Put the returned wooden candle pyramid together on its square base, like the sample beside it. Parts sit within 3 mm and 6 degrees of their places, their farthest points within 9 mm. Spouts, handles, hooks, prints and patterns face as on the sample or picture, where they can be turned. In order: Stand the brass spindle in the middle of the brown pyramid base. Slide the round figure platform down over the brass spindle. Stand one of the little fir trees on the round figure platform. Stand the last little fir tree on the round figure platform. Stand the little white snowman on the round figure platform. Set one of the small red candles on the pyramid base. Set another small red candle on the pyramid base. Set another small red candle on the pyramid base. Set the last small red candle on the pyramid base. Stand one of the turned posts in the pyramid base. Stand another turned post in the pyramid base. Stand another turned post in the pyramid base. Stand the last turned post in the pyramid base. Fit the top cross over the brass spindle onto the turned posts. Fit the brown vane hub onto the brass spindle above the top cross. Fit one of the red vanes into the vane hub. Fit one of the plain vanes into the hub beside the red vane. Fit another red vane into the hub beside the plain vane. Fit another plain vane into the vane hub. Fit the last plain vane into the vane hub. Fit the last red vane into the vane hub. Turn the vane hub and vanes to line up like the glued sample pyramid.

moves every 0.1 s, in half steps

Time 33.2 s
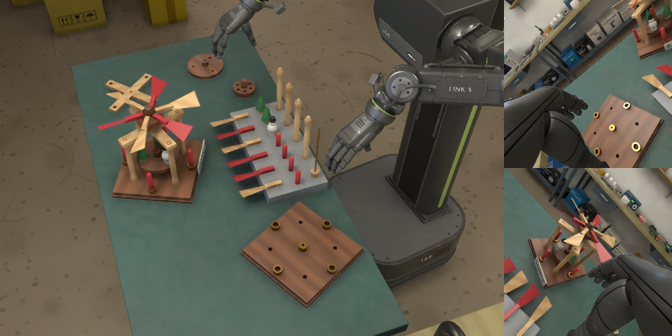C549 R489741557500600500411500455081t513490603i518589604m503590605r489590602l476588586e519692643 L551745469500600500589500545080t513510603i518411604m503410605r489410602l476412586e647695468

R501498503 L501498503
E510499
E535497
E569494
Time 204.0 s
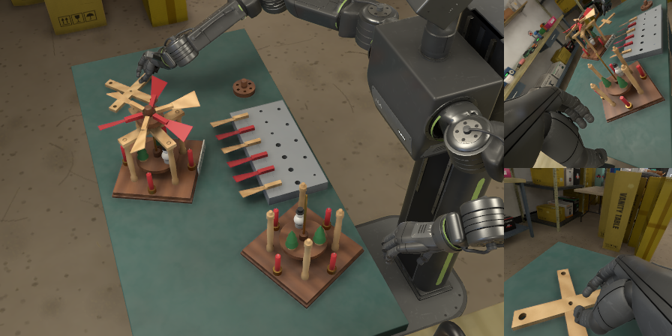C549 R417791588447582479462500593005t513527602i514555604m506536559r492534553l483533548e515730607 L573743405500600500591500458036t512485604i518437605m503436605r490436602l477434592e664707409

R591402476498462499500t499499502
R589402476498462499500t500503500i500496500
R592402475500462500500t500505500i500495500
R591402477500462500500t500505500i500495500
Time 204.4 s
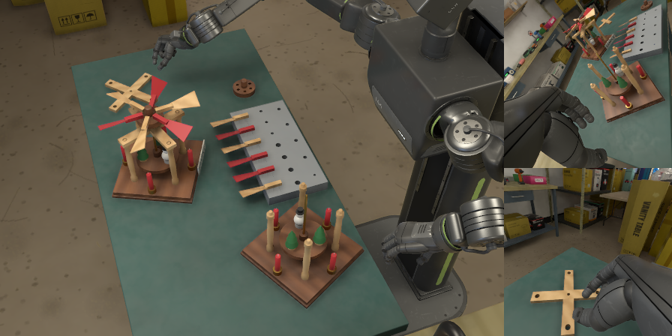C549 R434773583454582466441500581006t513527605i513554605m506536562r492534555l482533550e530727622 L573743405500600500591500458036t512485604i518437605m503436605r490436602l477434592e664707409

R591402477500460500500t500505500i500495500
R590404474500460500500t500505500i501495500
R591406468500460500500t500505500i501495500
R590414456498458499500t500505500i501495500
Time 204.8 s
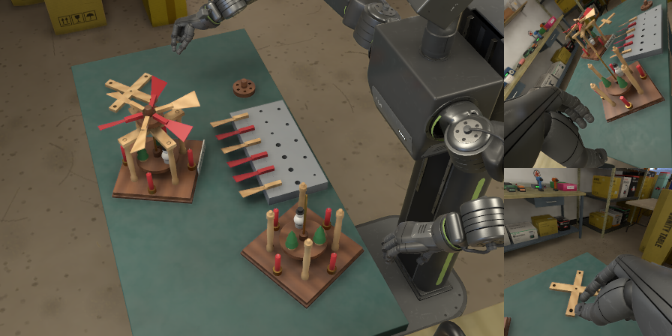C549 R450756578462582457424499565000t513533605i514548606m506536562r492534555l482533550e543728630 L573743405500600500591500458036t512485604i518437605m503436605r490436602l477434592e664707409

R590426441498458499500t500504500i501495500
R585444421501456498500t500503499i500497499
R581462406501458498500t500509497i501491497m500500498r500500499l500500499
R572480391501458498500t501512496i502488496m500500497r500500497l501500498
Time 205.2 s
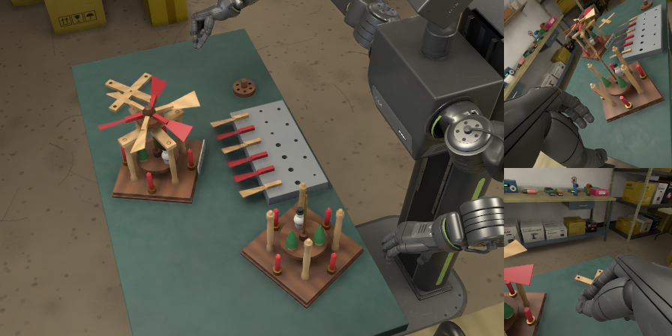C549 R465746565474582449411500545000t512535605i514543605m506536562r492534555l482533550e548728632 L573743405500600500591500458036t512485604i518437605m503436605r490436602l477434592e664707409

R568492385498460499500t501506499i501496499
R564498383498460499500t501503499i500499500m500500498l501500498
R564498383498460499500t501504498m499500500
R564498383500460500500i500497499r500500501l500501500e449472472 Le500502500
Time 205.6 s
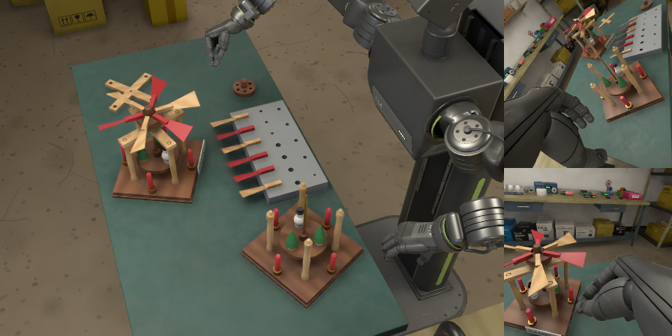C549 R477745545487582444403500523000t512534605i514544606m505536559r492534553l483533548e542726629 L573743405500600500591500458036t512485604i518437605m503436605r490436602l477434592e664707409

R565498381500462500500t501505498i501495498m500500501
R564498383500462500500t500506498i501494498m500500499r500501500
R564500383498462499500r500501498l500500499
R564500383498462499500i501495498m500500498
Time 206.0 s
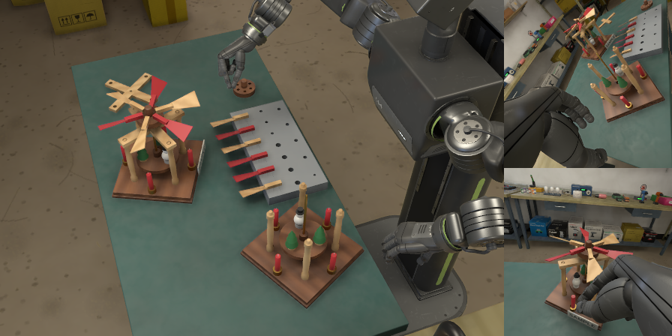C549 R486745527498582443400500503000t512535604i514543606m505536559r492534553l482534548e532720622 L573743404500600500591500458036t512485604i518437605m503436605r490436602l477434592e664707409

R565498381498462499500
R565498381500462500500l500500499e427460423
R563498380500462500500e428460411
R563500380498462499500t501505498e434462406
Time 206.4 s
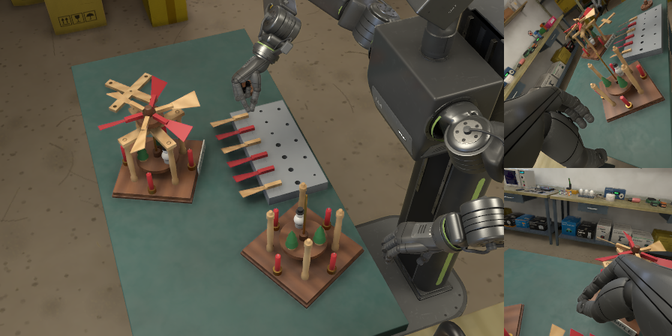C549 R499745504512582444402500479000t512535604i515544605m505536558r492534551l482533547e519713610 L573743404500600500591500458036t512485604i518437605m503436605r490436602l477434592e664707409

R565498381498462499500
R565498381498462499500i501496498
R565498381498462499500
R565498381498462499500i500496499e456478385
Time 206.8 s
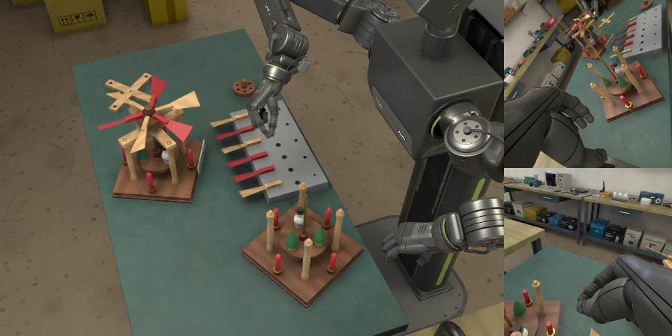C549 R510745483524582449410500457000t512536604i515544605m505536558r492534551l482533546e509708591 L573743404500600500591500458036t512485604i518437605m503436605r490436602l477434592e664708409

R565498381498462499500
R565498381498462499500t500504499
R564500383498462499500
R556506397498466499500e487500391
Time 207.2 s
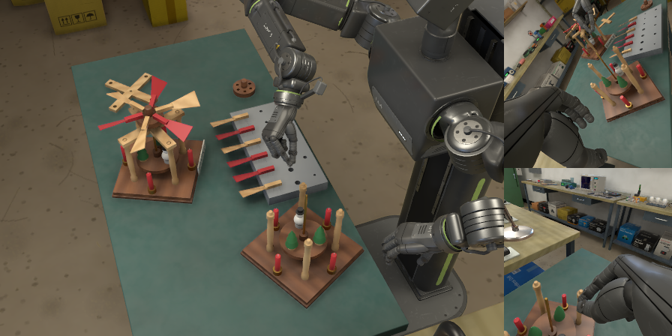C549 R520745465534582455420500440000t512535604i515544606m505536558r492534551l482533546e503705570 L573743404500600500591500458036t512485604i518437605m503436605r490436602l477434592e664707409

R547516415498472499500t501504498e493506409
R531528446498482499500
R518534472
R507526489
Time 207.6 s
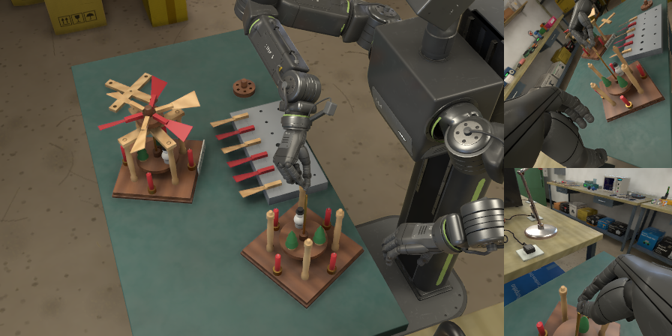C549 R527748452541582461430501429000t512535604i515544606m505536558r492534551l482533546e502707558 L573743404500600500591500458036t512485604i518437605m503436605r490436602l477434592e664708409

R502514499
hold
hold
hold
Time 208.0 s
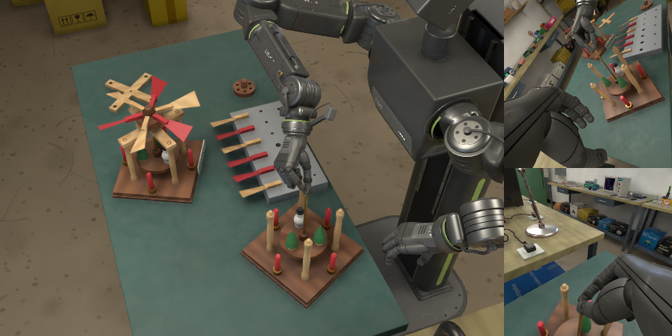C549 R528751451541582460430500428000t512535604i515544606m505536558r492534551l482533546e502709557 L573743404500600500591500458036t512485604i518437605m503436605r490436602l477434592e664708409

hold
R501498502t501504499
hold
R501498504i501497499
hold
hold
Rt500503498
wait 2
L501486502
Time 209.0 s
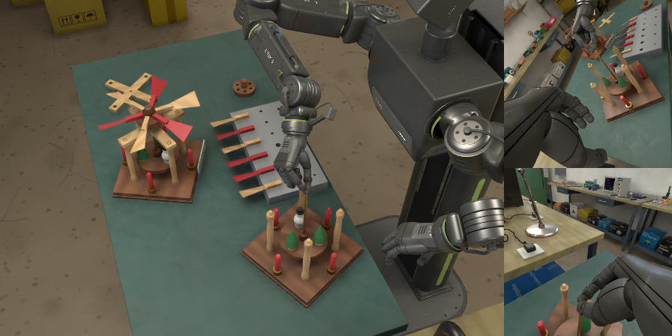C549 R528751451541582460430500428000t512535603i515544606m505536558r492534551l482533546e502709557 L573743404500600500591500458036t512485604i518437605m503436605r490436602l477434592e664708409

L501472502
L501464502
L501466504
L501476504
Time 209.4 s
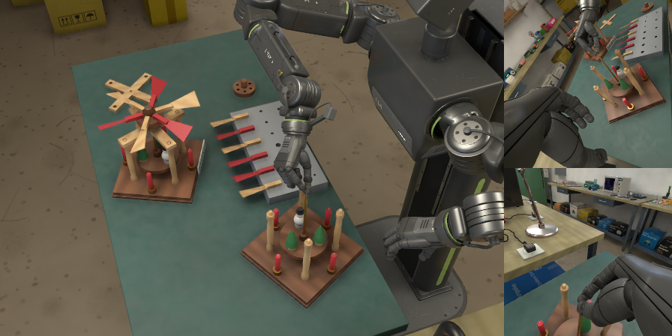C549 R528751451541582460430500428000t512535603i515544606m505536558r492534551l482533546e502709557 L573738404500600500591500458036t512485604i518437605m503436605r490436602l477434592e664707408

hold
Ri500496498
Rt501504499
hold
Ri500497499 B500499500
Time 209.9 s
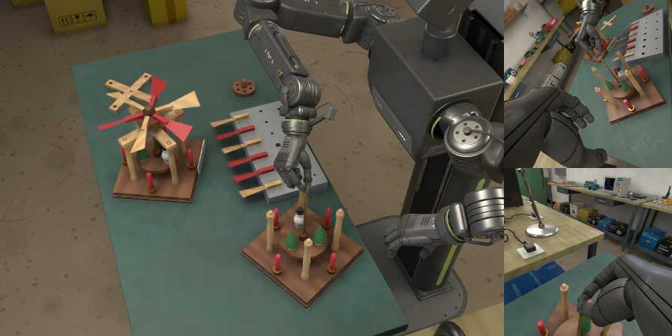C549 R528751451541582460430500428000t512535603i515543605m505536558r492534551l482533546e502709557 L573737404500600500591500458036t512485604i518437605m503436605r490436602l477434592e664707408

B503491500
B508476499
B512464499
B513461499
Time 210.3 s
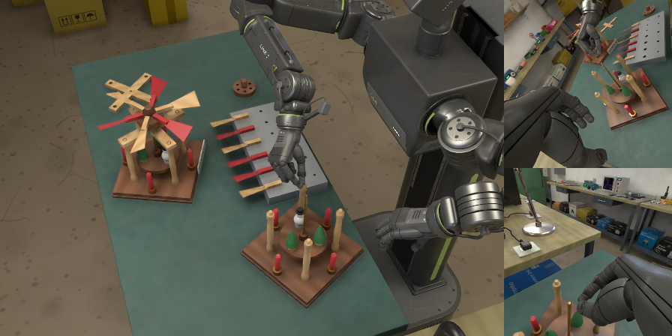C549 R523751457541582460430500428000t512535603i515544605m505536558r492534551l482533546e497709565 L568737410499600500591501458036t512485604i518437605m503436605r490436602l477434592e658707415

B510468499
B505483499
hold
hold
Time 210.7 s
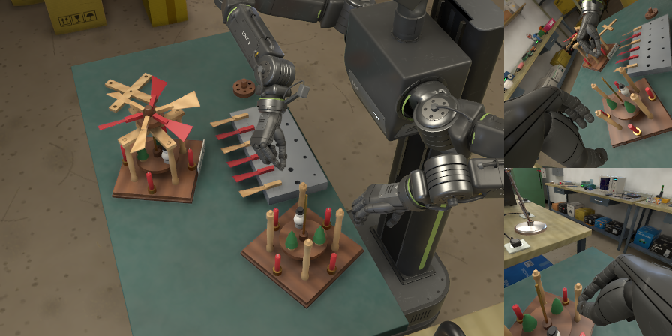C549 R516751467542581460430500429000t512535603i515544605m505536558r492534551l482533546e491708572 L561736420500600500590500457036t512485604i518437605m503436605r490436602l477434592e652707423

hold
hold
hold
hold
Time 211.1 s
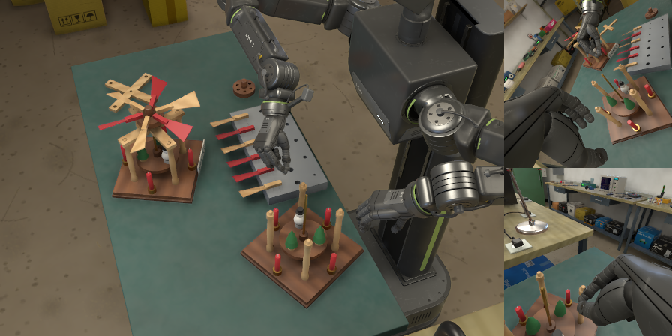C549 R517751465541582460430500429000t512535603i515544605m505536558r492534551l482533546e491709572 L561737419500600500590500457036t512485604i518437605m503436605r490436602l477434592e652707422

hold
hold
R494498523502502501500t500501500i500499500 L522506495500496500500
R483498549501504502500t500488502i499511503m500500501r500500501l501500501 L540514490500490500500
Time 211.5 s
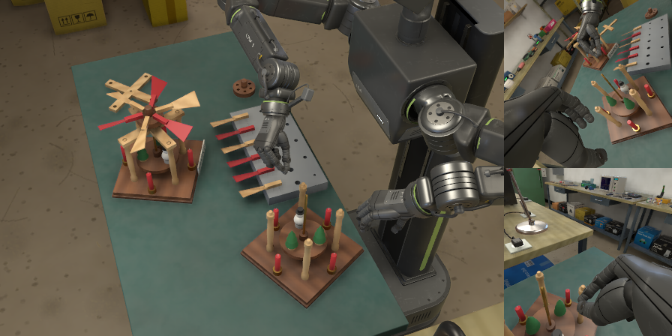C549 R517751466541582460430501429000t512535603i515544606m505536558r492534551l482533546e491708572 L562737418500600500591500458036t512485604i518437605m503436605r490436602l477434592e653707422

R470498585503506503500t500473502i498526502m500500504r500499503l500500501 L569522481500482500500
R462498608505508505500t500470500i498529499e512496604 L588528473500476500500
R456498623507510506500i499521498l500500501e522494621 L584526472500478500500
R455498627509510506500r500500502l500500501 L566522478498482499500
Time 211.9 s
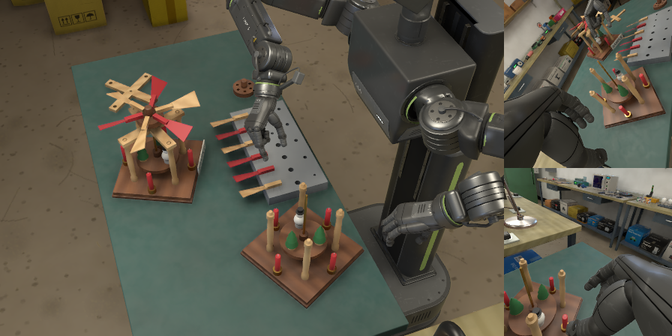C549 R510751482537584460427500432034t512507605i513571607m505536562r492533554l482533548e493708589 L575742414499600501595501469036t512485604i518437605m503436605r490436602l477434592e663709434

R452500628509510506500t500497500i500503499m500500501l500500501 L538512487
R452500628509510504500l500500501 L518506494499496498500
R452500630509510504500l500500501
R452498630509510506500l501499502e568522619 L501498502
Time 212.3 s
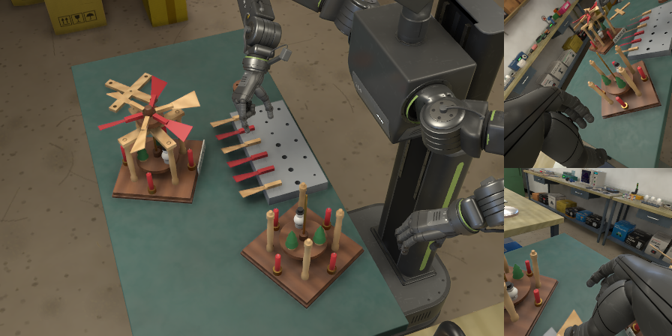C549 R502751504532587462422501437038t512504604i513574606m505536563r492534556l482533549e501711612 L580744412500600500596500473036t512485604i518437605m503436605r490436602l477434592e666709438

R454498631509510506500e576526613
R454498629509512506500t501501500i500499499e580532604
R452500628509512506500e583542594
R448502627509510504500e582546581
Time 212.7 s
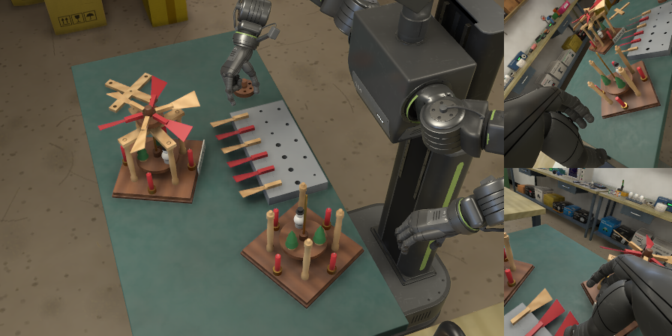C549 R493751526526589463418500443037t513505605i513573605m505536563r492534556l482532550e514717630 L580743412500600500596500473036t512485604i518437605m503436605r490436602l477434592e666709438

R443508624509510504500t500501500e578540566
R434516617509510504500
R423528604509512506500
R414540593509512504500
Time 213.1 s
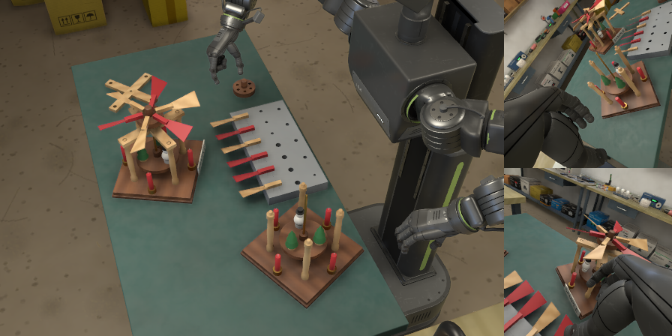C549 R484753544522591466415500447037t513505604i513573605m505536563r492534556l482532550e527723640 L580743412500600500596500473036t512485604i518437605m503436605r490436602l477434592e666709438

R405552581511512505500
R399558571511512505500
R397562564511512505500
R396564560509512504500
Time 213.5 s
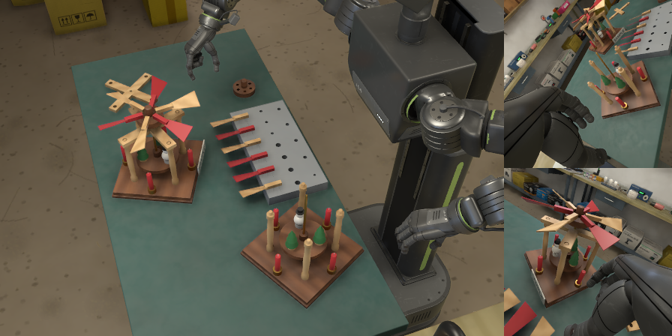C549 R467762558518594469412501453037t513505604i513573605m505536563r492534556l482532550e527725641 L580743412500600500596500473036t512485604i518437605m503436605r490436602l477434592e666709438

R396564558509512504500
R396566560509512506500
R396564560509512506500
R396564560511510507500
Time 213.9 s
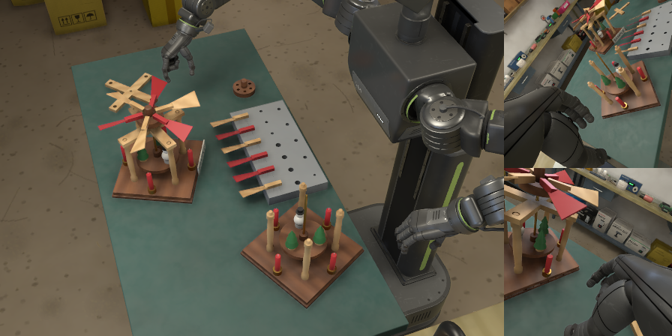C549 R447774570513595473409501460037t513506605i513573605m505536563r492534556l482532550e521726637 L580743412500600500596500473036t512485604i518437605m503436605r490436602l477434592e666709438

R396564558511510507500e449500458
R396564558511512507500
R394562557509512506500
R394562557509512506500
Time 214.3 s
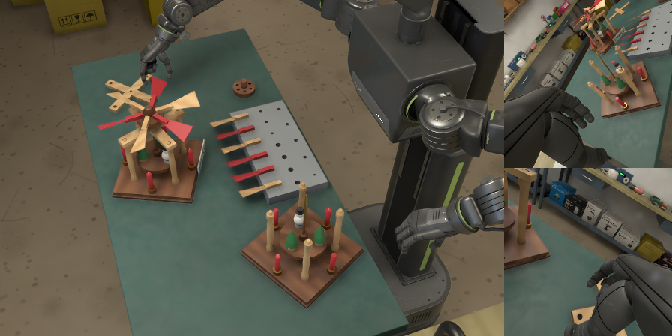C549 R428786580510597478406501465037t513506605i513573605m505536563r492534556l482532550e512727629 L580743412500600500596500473036t512485604i518437605m503436605r490436602l477434592e666709438

R396562558509512504500
R401560555511512505500
R418550545509510506500
R440538534507508506500
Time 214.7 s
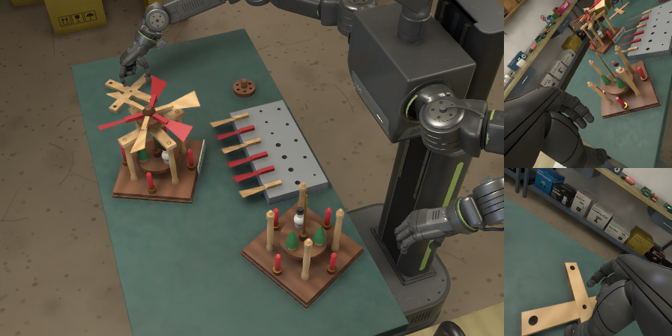C549 R411796590507598482404501471037t513506605i513573605m505536563r492534556l482532550e501734616 L580743412500600500596500473036t512485604i518437605m503436605r490436602l477434592e666709438

R466522520
hold
hold
hold
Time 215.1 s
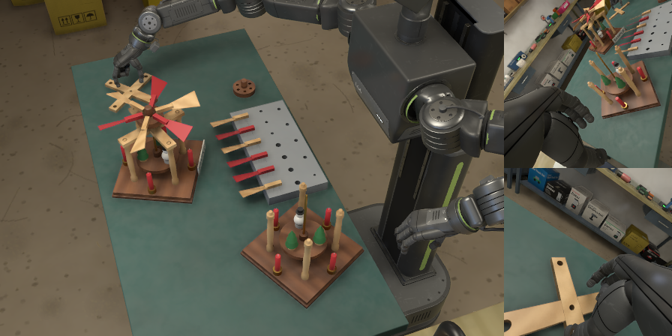C549 R407799592505598483404500473037t513506604i513573605m505536563r492534556l482532550e498738610 L580743412500600500596500473036t512485604i518437605m503436605r490436602l477434592e666709438

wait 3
R501498498 L502500499
hold
L502500499
R502500499
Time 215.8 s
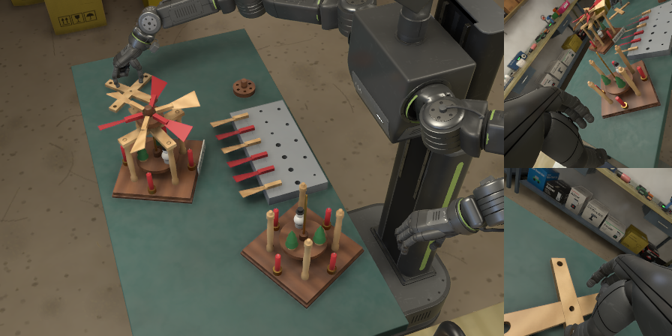C549 R406799592505599484404500473037t513506605i513573605m505536563r492534556l482532550e498738610 L580743412500600500596500473036t512485604i518437605m503436605r490436602l477434592e666709438

hold
hold
hold
R502514501
R502528499t500502500i500496500
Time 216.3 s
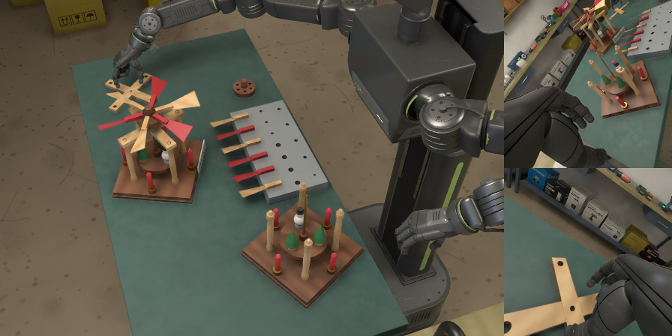C549 R407800592505599484404500473037t513506605i513573605m505536563r492534556l482532550e498738610 L580743412500600500596500473036t512485604i518437605m503436605r490436602l477434592e666709438

R503540497t500504500i500494500
R502536494t500504500
R503524497t500504500i500495500
Rt500504500i500495500
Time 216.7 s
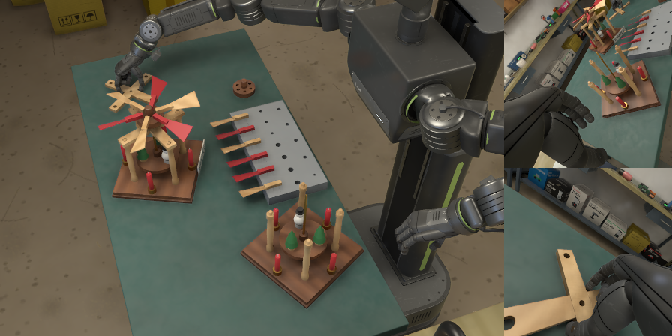C549 R407806591505599484404500473030t513509605i513567605m505536563r492534556l482532550e497742607 L580743412500600500596500473036t512485604i518437605m503436605r490436602l477434592e666709438

Rt500504500
Rt500504500i500495500 L502500501
Rt499500500i500501500
Rt500504500i500497500m500500499r500500499l500500499
Rt500509499i500492499m500500498r500500498l500500498
Rt501512498i501488498m500500497r500500497
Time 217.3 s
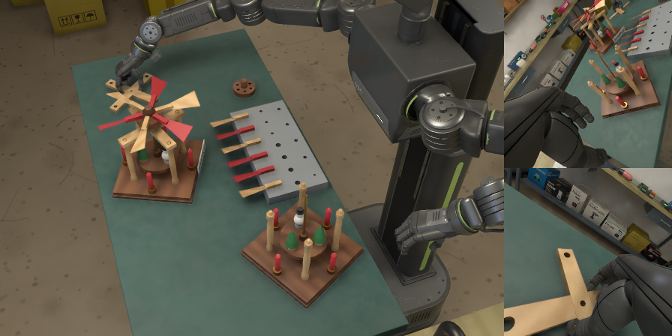C549 R407806591505599484404500473025t513512605i513564605m505536562r492534555l482532550e498742607 L580744412500600500596500473036t512485604i518437605m503436605r490436602l477434592e665709438

R502486501m500500497l501500498
R502472501t501513498i502488498m500500497r500500497l501500498
R502460501i501488498m500500497
R502460501r500500498l500500498
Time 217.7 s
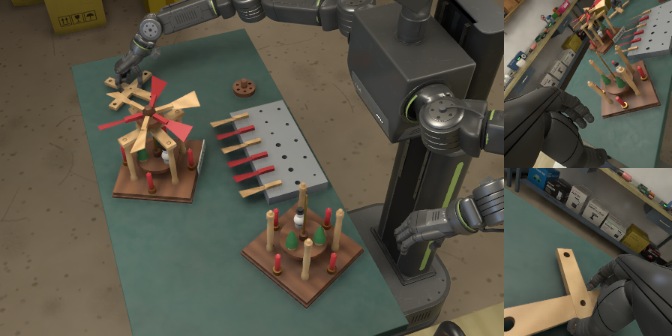C549 R407803591505599484404500473024t513513604i513563605m505536558r492533552l483533547e498740609 L580744412500600500596500473036t512485604i518437605m503436605r490436602l477434592e666709438

R502470501m500500497r500500498l500500498
R502484501498500499500
Rm500500498r500500498l500501498
Rm500500498r500501498
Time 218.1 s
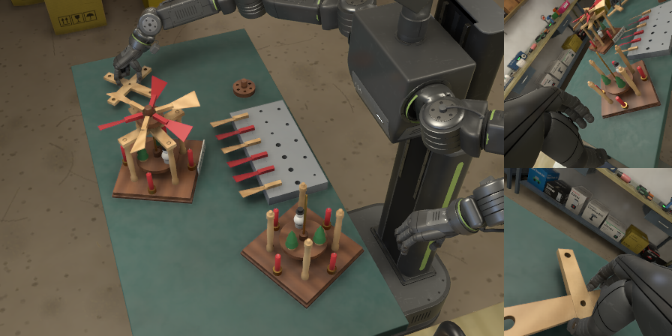C549 R407799591505598483404500473024t513513604i512563605m505536555r492533550l482533545e498738610 L580744412500600500596500473036t512485604i518437605m503436605r490436602l477434592e666709438

hold
R504496499
R517484490500494500500t500512498m500501499r499501499l500501499e508480519
R534470480500488500500e519462538
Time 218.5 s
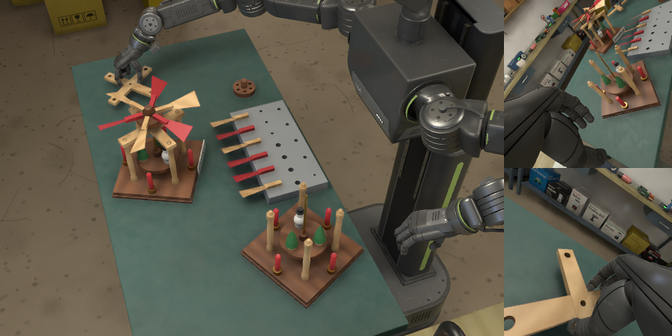C549 R408798590505598483404500472024t513513604i512563605m505537553r492535548l482534543e499737611 L580744412500600500596500473036t512485604i518437605m503436605r490436602l477434592e666709438

R560450466500478500500e532450560
R582434453500472500500e543452571
R595424446500466500500
R598420441500466500500r500501499
